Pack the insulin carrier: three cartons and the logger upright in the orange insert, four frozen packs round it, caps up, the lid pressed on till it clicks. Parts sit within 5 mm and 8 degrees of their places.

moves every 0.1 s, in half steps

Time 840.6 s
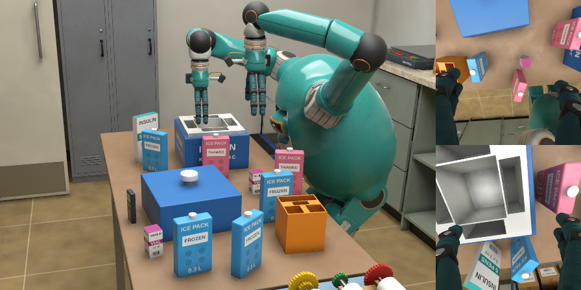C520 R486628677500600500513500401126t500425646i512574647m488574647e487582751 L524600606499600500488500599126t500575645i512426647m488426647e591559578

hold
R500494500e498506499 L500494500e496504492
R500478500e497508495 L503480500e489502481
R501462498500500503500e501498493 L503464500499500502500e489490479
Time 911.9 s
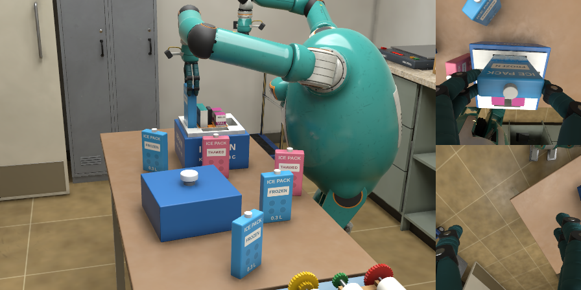C520 R527602799500600500476500403126t500425646i512574647m488574647e598557816 L477611689500600500478500598078t500551645i512455647m488455647e491560616

hold
L500498500
hold
L500504500
L500518500
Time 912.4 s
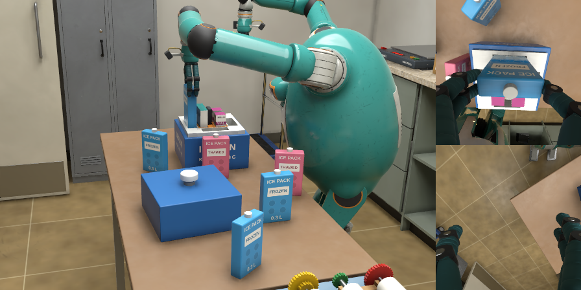C520 R527602799500600500476500403126t500425646i512574647m488574647e598557816 L477613689500600500478500598078t500551645i512455647m488455647e491560616

L500534500
L500548500
L500556500
L500562500
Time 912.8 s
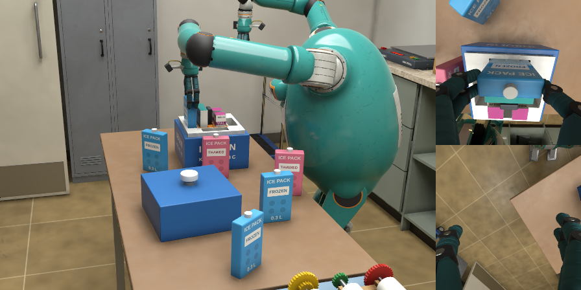C520 R527602799500600500476500403126t500425646i512574647m488574647e598557816 L477624689500600500478500598078t500551645i512455647m488455647e490565615

L500562500
L502556501
L502544501
L501532498
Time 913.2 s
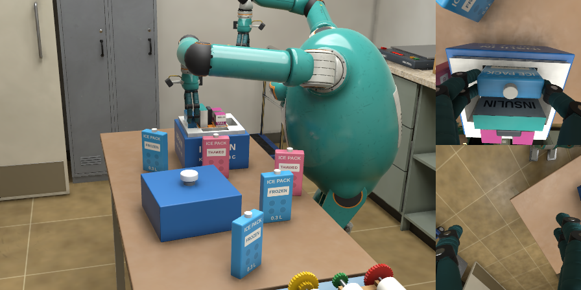C520 R527602799500600500476500403126t500425646i512574647m488574647e598557816 L477636689500600500479500598078t500551645i512455647m488455647e489572615

L500522500
hold
L500500500
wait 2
Lt500480499i500517499m500517499
Lt500497500i500503500m500503500
Lt500501500i500499500m500499500
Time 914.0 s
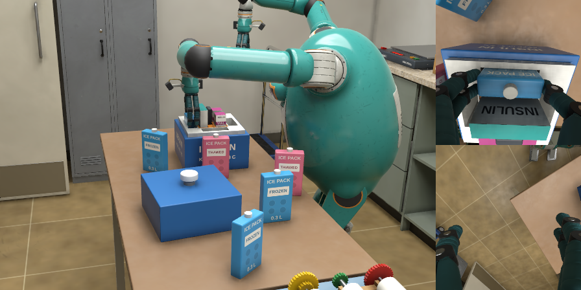C520 R527602799500600500476500403126t500425646i512574647m488574647e598557816 L477638689500600500479500598080t500552645i512454647m488454647e489574615

L500496500t500502500i500497500m500497500
L500476500t500503500i500497500m500497500
L497458498500496500500t500505500i500493500m500493500
L481460482500482500500t500513500i500486500m500485500
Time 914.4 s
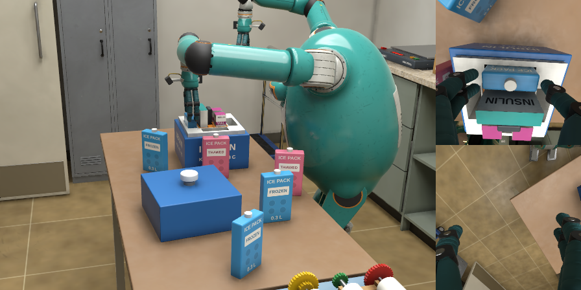C520 R527602799500600500476500403126t500425646i512574647m488574647e598557816 L476632689500600500476500597089t500556645i512449647m488449647e489571615

L462476468500468500500t500513500i500483500m500483500
L447492454498454499500t500511500e506490469
L439504448500446497500t500505500e506494469
L438508446500444500500
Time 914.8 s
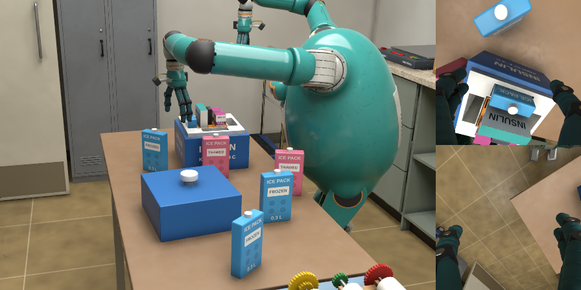C520 R527602799500600500476500403126t500425646i512574647m488574647e598557816 L464631678501600500443501582117t500569645i512434647m488434647e490569609

L438508446500444500500t500499500
L438506446500446500500
L441506449499450502500
L457512461499462502500
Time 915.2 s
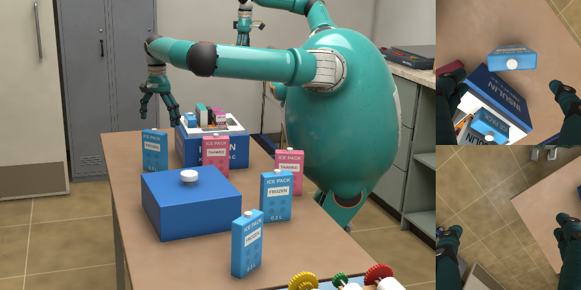C520 R527602799500600500476500403126t500425646i512574647m488574647e598557816 L451632667501600500416501554116t500567645i512434647m488434647e491570604

L471518475500474500500
L486514489500488500500
L495508496
hold
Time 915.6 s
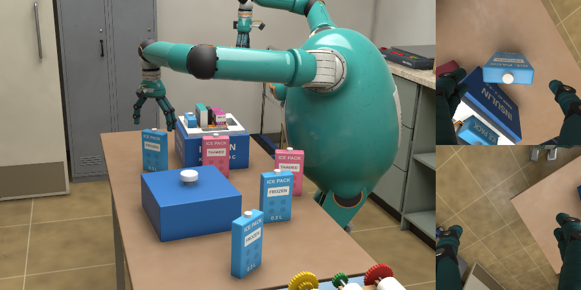C520 R527602799500600500476500403126t500425646i512574647m488574647e598557816 L449635665501600500412501547116t500567645i512434647m488434647e491572603

hold
hold
L503518500500500503500t500491500i500508500m500507500
L504536501499500504500t500488500i500511500m500511500
L503544500t500489500i500511500m500511500
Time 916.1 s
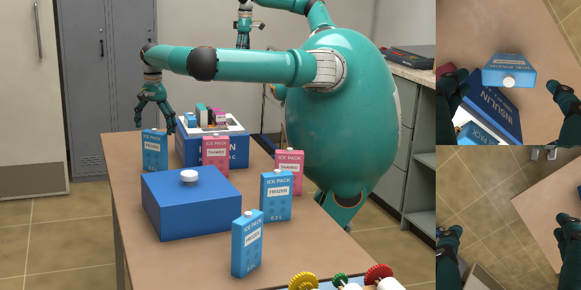C520 R527602799500600500476500403126t500425646i512574647m488574647e598557816 L449639665499600500412499547103t500561646i512440647m488440647e491573603

L500536500t500493500i500511500m500511500
L500522500t500495500i500511500m500511500
Lt500496500i500509500m500509500
Lt500494500i500504500m500504500
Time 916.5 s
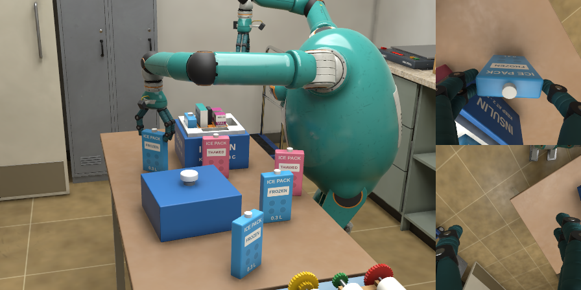C520 R527602799500600500476500403126t500425646i512574647m488574647e598557816 L449644665499600500412499547085t500554646i512451647m488451647e491576603

Li500500499m500499500
Lt500493501i500508500m500508500
Lt500481500i500518499m500518499
Lt500472497i500525497m500526497
Lm500523497
Lt500468495i500526496m500526496
Lt500472496i500524497m500524497
L500494500t500471496
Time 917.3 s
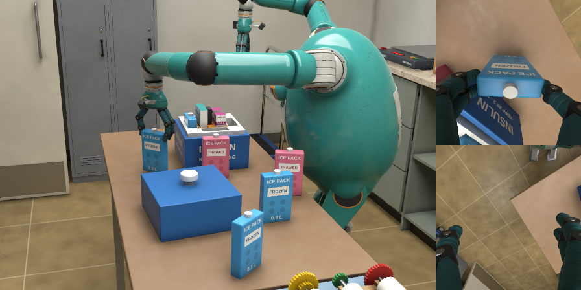C520 R527602799500600500476500403126t500425646i512574647m488574647e598557816 L449644665499600500412499547078t500551646i512455647m488455647e491576603

L500472500t500469495i500526496m500526496
L499442502t500468495i500527496
L500416500m500527496
L501400498
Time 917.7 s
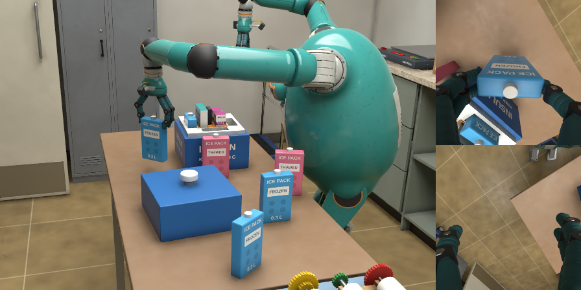C520 R527602799500600500476500403126t500425646i512574647m488574647e598557816 L449630664499600500412499547078t500550645i512455647m488455647e492571602

L502394501
L503394502500502500500
L511396506500504500500
L523400510500508500500
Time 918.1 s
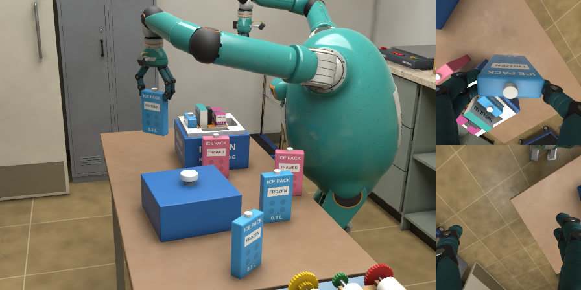C520 R527602799500600500476500403126t500425646i512574647m488574647e598557816 L451608665499600500413499549078t500551645i512455647m488455647e493561604

L542412520500518500500
L561428532500526500500e511460509
L578448540500530500500e508466509
L587462545498532499500e506474512
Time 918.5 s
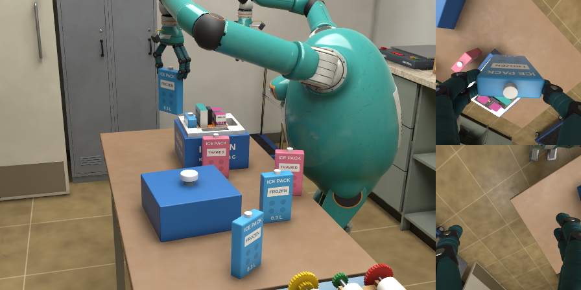C520 R527602799500600500476500403126t500425646i512574647m488574647e598557816 L465594673498600500424499565078t500551645i512455647m488455647e495552605

L588476546498534499500
L590476547501536498500
L593480547501536498500
L590480547500536497500
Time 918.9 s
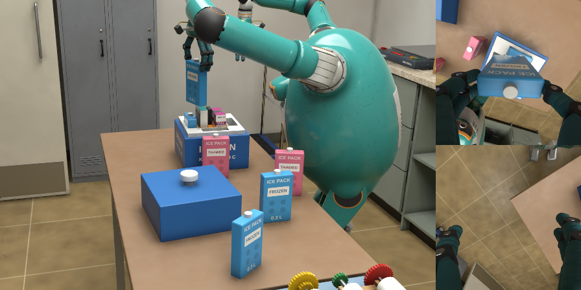C520 R527602799500600500476500403126t500425646i512574647m488574647e598557816 L485589683499600500444499583078t500551645i512455647m488455647e495549610

L590482547498536499500
L590488547500536500500
L588506546501534498500
L582526544500532497500
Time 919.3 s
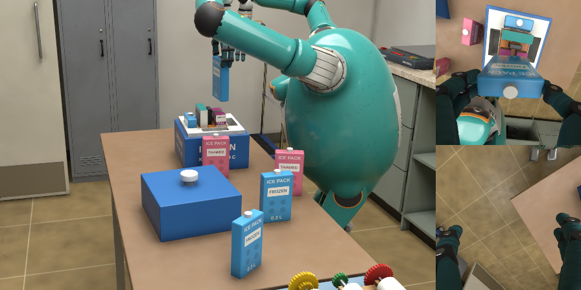C520 R527602799500600500476500403126t500425646i512574647m488574647e598557816 L502588692499600500466499594078t500551645i512455647m488455647e495546619

L559556531498524499500
L535576520500516500500e488530521
L517576508e488532509
L506560502501502498500e490528500
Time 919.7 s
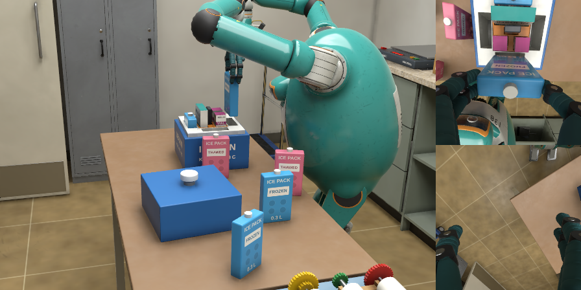C520 R527602799500600500476500403126t500425646i512574647m488574647e598557816 L512604697499600500479500598078t500551645i512455647m488455647e493551625

L500536500
L500512500
hold
hold
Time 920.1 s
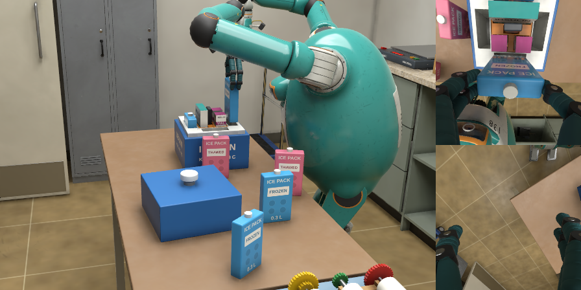C520 R527602799500600500476500403126t500425646i512574647m488574647e598557816 L512608697500600500479500598078t500551645i512455647m488455647e492554625

hold
L498500499
L497502500500498500500
L496506502
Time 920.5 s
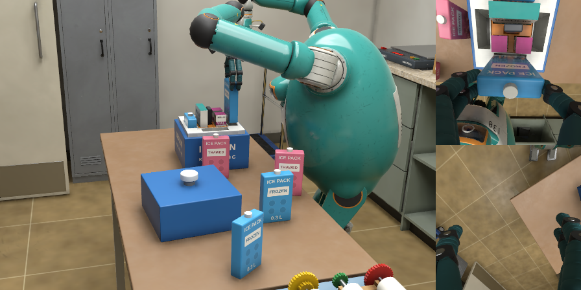C520 R527602799500600500476500403126t500425646i512574647m488574647e598557816 L512608697500600500478500598078t500551645i512455647m488455647e492554625

L498508503500498500500
L499510502
L500510500
L500508500
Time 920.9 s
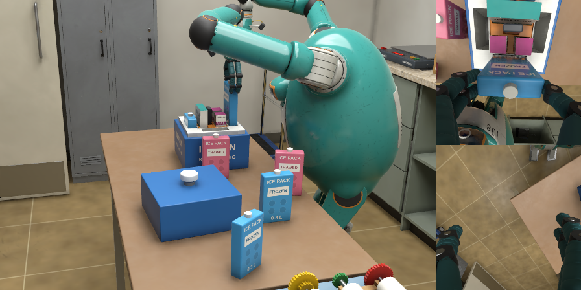C520 R527602799500600500476500403126t500425646i512574647m488574647e598557816 L511611698500600500477500597078t500551645i512455647m488455647e492556625

L500506500
hold
hold
hold
L500518500
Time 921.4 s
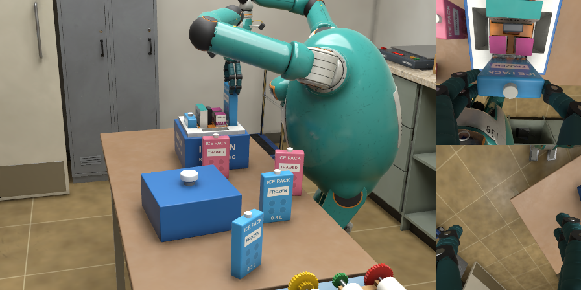C520 R527602799500600500476500403126t500425646i512574647m488574647e598557816 L511612698500600500477500597078t500551645i512455647m488455647e491556625

L500540500
L500562500
L500572500
L500576500
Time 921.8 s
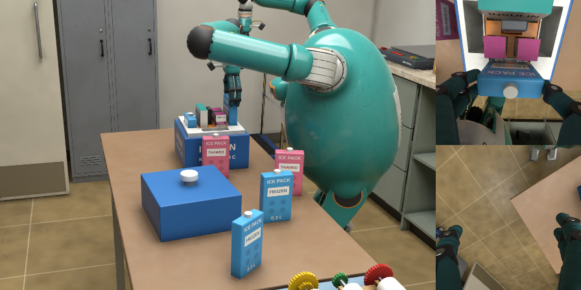C520 R527602799500600500476500403126t500425646i512574647m488574647e598557816 L511625698500600500477500597078t500551645i512455647m488455647e490563626

L500570500
L500554500
L500536500
L500518500
